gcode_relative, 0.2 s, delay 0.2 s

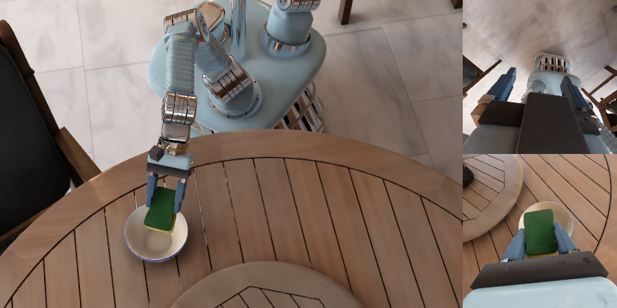R 261 -736 125, 27 -69 -67, -93 -36 -1, 55. L 424 202 129, 0 0 -100, 0 -100 0, 94. Camera 844 -1316 1686, -29 43 -86, 82 57 0

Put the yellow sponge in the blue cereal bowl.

T1 G91 G1 X0.0 Y0.0 Z0.0 A0.0 B0.0 C0.0 S52.6
T2 G91 G1 X0.0 Y-0.1 Z0.0
